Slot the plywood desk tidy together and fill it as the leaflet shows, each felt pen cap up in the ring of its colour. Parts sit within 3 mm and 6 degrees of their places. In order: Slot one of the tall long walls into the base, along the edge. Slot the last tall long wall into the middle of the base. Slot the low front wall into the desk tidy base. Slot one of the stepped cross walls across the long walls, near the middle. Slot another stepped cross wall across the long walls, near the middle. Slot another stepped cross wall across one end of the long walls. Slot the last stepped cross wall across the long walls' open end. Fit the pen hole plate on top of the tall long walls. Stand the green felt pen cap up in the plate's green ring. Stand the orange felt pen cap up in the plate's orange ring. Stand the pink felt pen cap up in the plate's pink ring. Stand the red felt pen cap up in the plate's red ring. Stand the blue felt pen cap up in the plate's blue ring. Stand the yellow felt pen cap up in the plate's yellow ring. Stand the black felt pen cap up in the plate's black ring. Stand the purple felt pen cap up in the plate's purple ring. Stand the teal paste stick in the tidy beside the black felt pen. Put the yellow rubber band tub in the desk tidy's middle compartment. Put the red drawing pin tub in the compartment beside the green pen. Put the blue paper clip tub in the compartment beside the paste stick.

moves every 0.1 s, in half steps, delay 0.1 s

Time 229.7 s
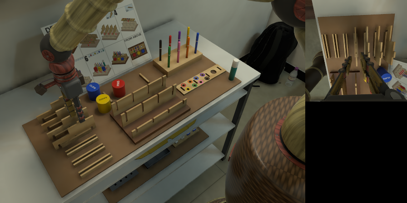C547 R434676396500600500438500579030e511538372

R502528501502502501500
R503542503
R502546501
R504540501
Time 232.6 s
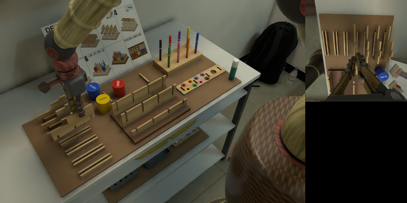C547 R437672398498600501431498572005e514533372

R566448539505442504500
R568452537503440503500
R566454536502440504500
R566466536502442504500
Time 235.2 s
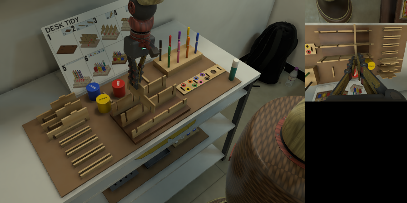C547 R483666424489599489423484439005e544516388

R504510498
R506504499
R506506502
R507506504
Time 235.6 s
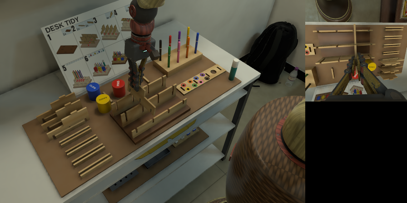C547 R483667424488599489423484439005e543518389

R510506503
R510506503503500497500
R506498502505500497500
R502500494509500489500
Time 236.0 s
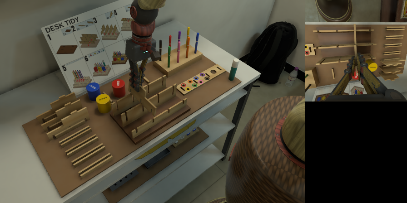C547 R484669425489599489422484439005e543519390

R497506485513500485500
R495514483513500485500
R496516486510500488500
R498516493
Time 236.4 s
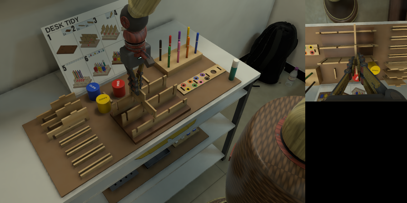C547 R483672422500600498421499438005e537520386

R501518496
R503518497
R501514498
hold
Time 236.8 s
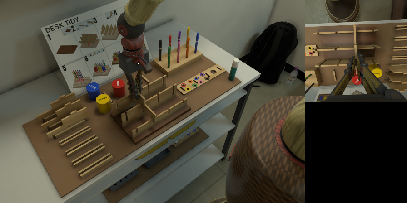C547 R483676421501600499421500438005e536522386

R501502498
hold
R501498498
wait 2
R500508500
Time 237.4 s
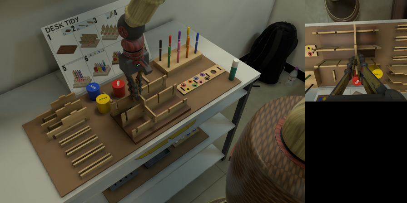C547 R483677422501600499421500438005e535523387

R500518500502500501500
R501522498
R501520498
hold
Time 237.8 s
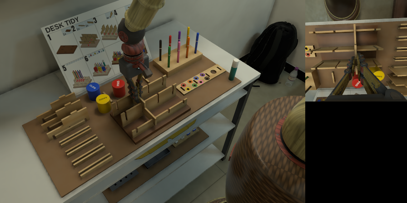C547 R483681422501600500421500438005e534525388

R501502498
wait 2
R501506498
R501514498
R501514498
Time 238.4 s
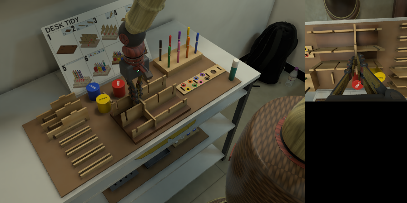C547 R483682422500600500421500438005e533527388

R500508500
R501504498
hold
hold
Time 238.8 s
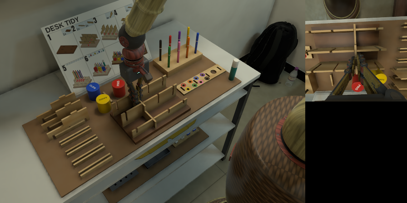C547 R483685422501600499421500438005e532529389

R501504498502500501524
hold
hold
hold
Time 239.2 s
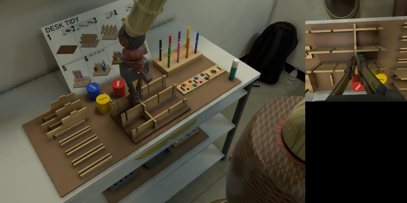C547 R483685422501600500421500438005e532529389

hold
hold
hold
hold
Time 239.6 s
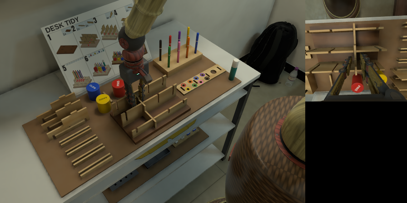C547 R483686421500600500421500438030e531529389

hold
hold
R502482501
R500464500
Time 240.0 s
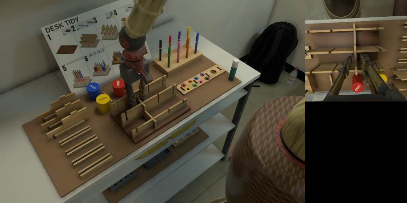C547 R483685421500600500421500438030e532529389

R496442499499504502500
R489434494497512500500
R469448490500526500500
R450472485498540499500
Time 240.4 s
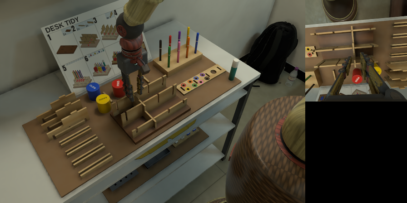C547 R481674421499600499417499444030e535522386

R434490483498552499500
R427498482500558500500
R426500481500560500500
R428500477499560502500
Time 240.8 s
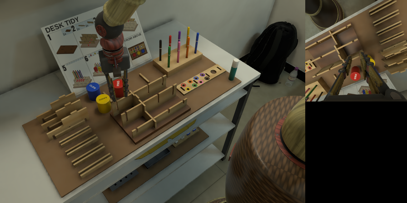C547 R466672417500600500402500480030e529525383

R430502479500560503500
R430502482500560503500
R428504480499560502500
R428504480499560502500
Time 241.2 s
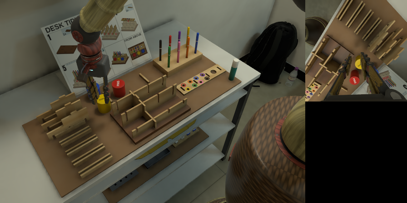C547 R450673413500600500403500525030e521531381

R430504479500558503500
R431502480500558503500
R440502482500552503500
R450500485500544503500
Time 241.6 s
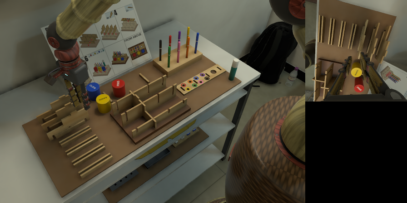C547 R434675408500600500423500564030e512539378

R465498489500532503500
R479498494499520502500
hold
R500496500
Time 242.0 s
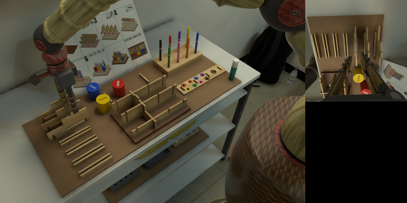C547 R426676406500600500438500578030e508545377

R503496500502500501500
R503496500
hold
hold
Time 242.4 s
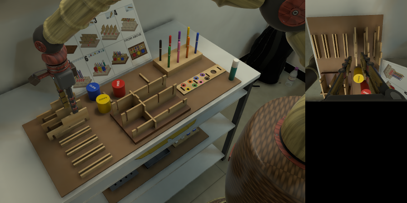C547 R426676406500600500438499578030e508544376

R503512503
R503528503500502500500
R503546500
R500550500
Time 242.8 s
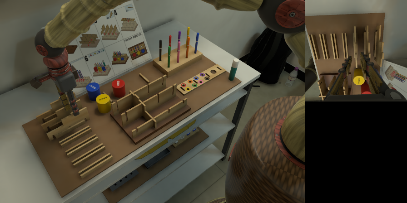C547 R426680406500600500439500579030e507547377

R503540500
R504522501
R504506501
hold
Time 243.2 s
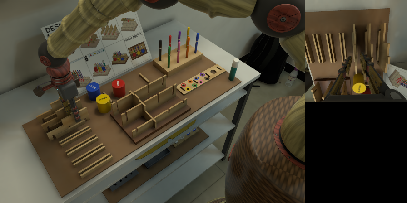C547 R426688406500600500439500579030e505553378

hold
R503496500500500500470
hold
hold
hold
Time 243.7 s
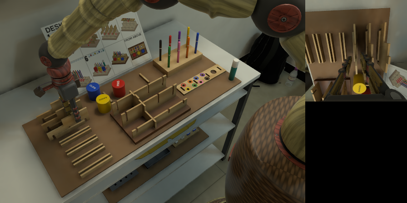C547 R426688406500600500439500579030e504553378

hold
hold
hold
hold
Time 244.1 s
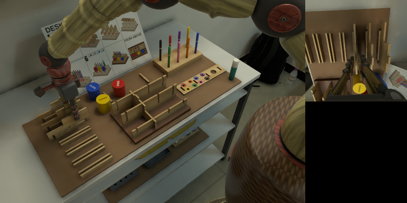C547 R426688406500600500439499579008e504553378

hold
hold
hold
hold
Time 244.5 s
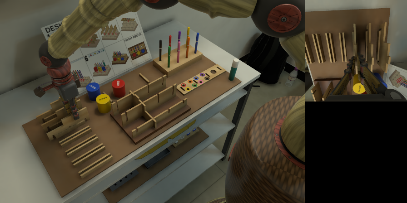C547 R426688406500600500439499579005e504553378

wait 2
R503484500
R504466501
R506438502500498500500
R512418504498494499500
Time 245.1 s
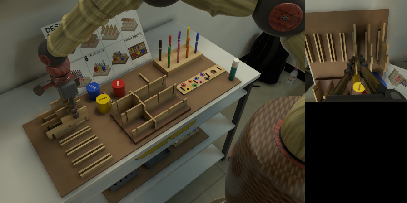C547 R427684406500600501438499579005e506548377

R530410511498482499500
R552416519497470497500
R568428527495458496500
R579444533495450493500
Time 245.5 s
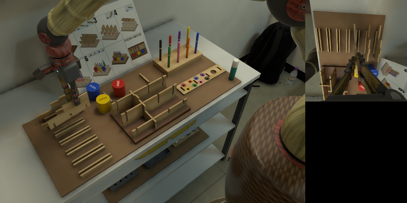C547 R432668408500600500429500570005e513537377

R585460535498446493500
R585470535498444493500
R587476535498444493500
R587480535499446492500
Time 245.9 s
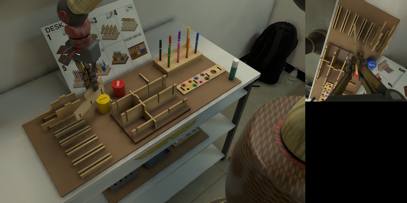C547 R449659415503600498407504538005e523526380

R587482535499446492500
R587486535501444493500
R586490534501444493500
R586492534501444493500
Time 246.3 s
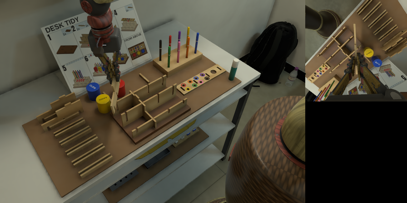C547 R467656423508600500400508498005e532519382

R586494534502444491500
R584498533504446493500
R574500529502454494500
R561500524502462494500
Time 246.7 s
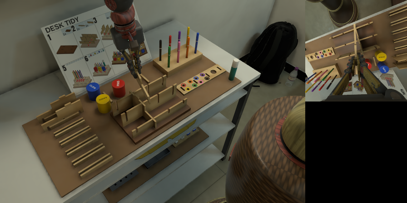C547 R487655430512599506412513454005e542513384

R543502517503472497500
R526500509501484498500
R515498504501492498500
hold
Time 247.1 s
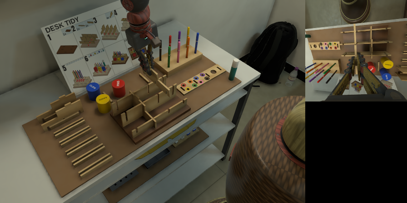C547 R495656434512599509421515440005e545512384

hold
hold
hold
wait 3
R501524498
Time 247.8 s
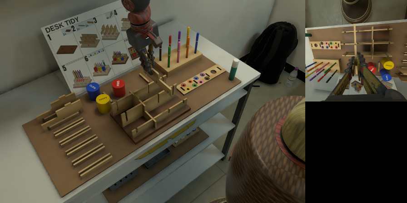C547 R495656434512599509422515439005e545511384

R501550496
R501552496
R501534498
R503518500
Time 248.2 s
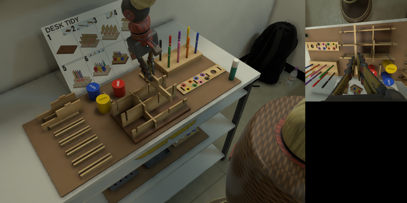C547 R495665433513599509422516439005e541516386

R504512498
R500504497
R497504495
R495504493
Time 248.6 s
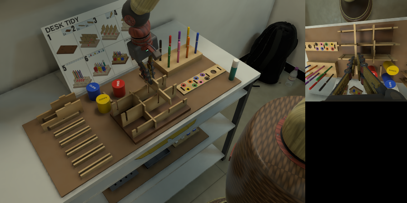C547 R495667433513599509422516439005e540518387

R497502495
R498496496497500503500
R498498496495500506500
R507502498491500511500
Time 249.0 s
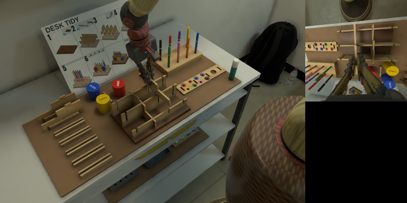C547 R494668433513599509422516439005e539518387

R514506501487500516500
R519512502486500517500
R517514501490500512500
R513520500495500506500
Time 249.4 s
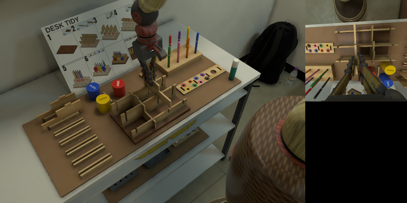C547 R496670433503600501421503438005e543518390

R506520499
R501518498
R501512498
R503506500
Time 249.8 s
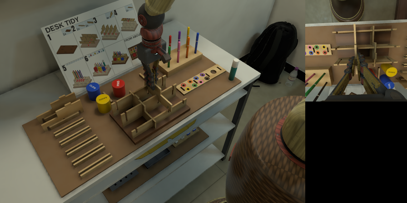C547 R497675433501600499421500438005e543520393

R503500500
hold
hold
R503508500502502501500
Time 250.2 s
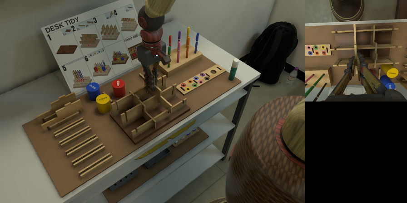C547 R497676433500600499421500438005e543521393

R503520500
R503524500
R503520500
R503512500
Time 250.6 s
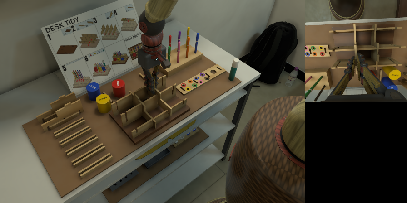C547 R497680433500600500421500439005e541523395

hold
hold
hold
R503504500
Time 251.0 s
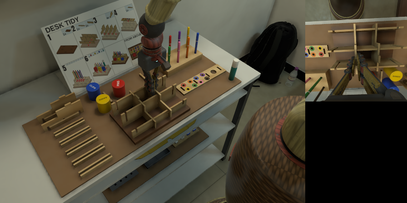C547 R497682433500600500421500439005e541524395

R503512500
R503516500
R502510501
R503504500
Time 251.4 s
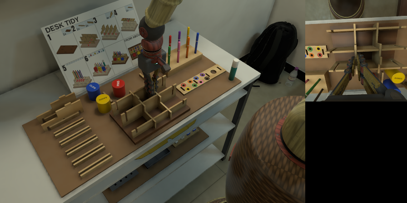C547 R497684433500600500421500439005e540526396

hold
hold
R503504500500500500524
hold
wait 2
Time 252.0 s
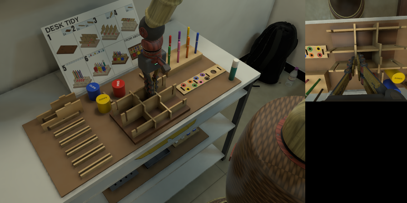C547 R497684433500600500421500439005e540527396

hold
hold
hold
hold
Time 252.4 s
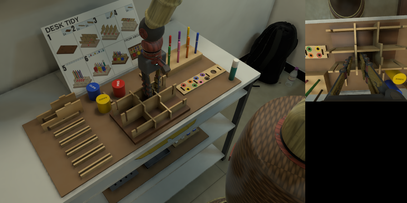C547 R497686433500600499421500439030e539527396

hold
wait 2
R501496498
R500496497
hold
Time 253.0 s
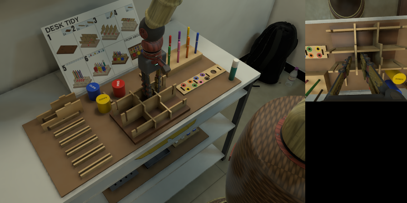C547 R497685433500600500421500439030e539527396

hold
hold
R501482498
R501464498
R496442499500504500500
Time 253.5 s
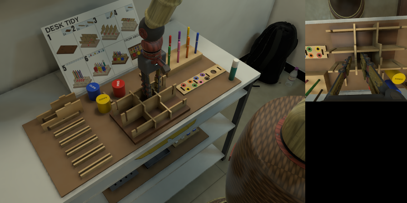C547 R497684433500600499421500439030e540526396

R485432496500510500500
R456446490500524500500
R430470484500540500500
R408490479500552500500
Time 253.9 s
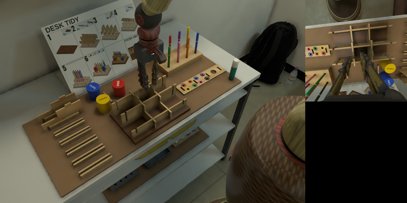C547 R493672432499600500416500446030e542520391

R398498476499558502500
R397500475499558502500
R398500476499560502500
R398500476499560502500
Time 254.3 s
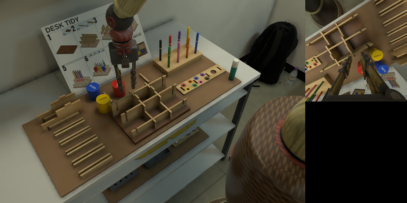C547 R471672427500600500401500484030e531525388

R398502476500560503500
R400506478500560503500
R400506478500560503500
R400506478500560503500
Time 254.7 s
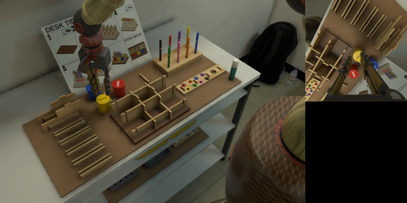C547 R449673422501600500404501529030e519535385

R402504477500560503500
R413504480500554503500
R426502483500546503500
R450500488500532503500
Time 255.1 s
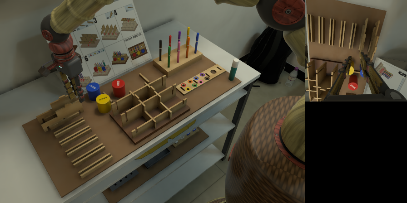C547 R427675417501600500426500567030e508547383

R472498493500518503500
R488496498500508503500
hold
hold
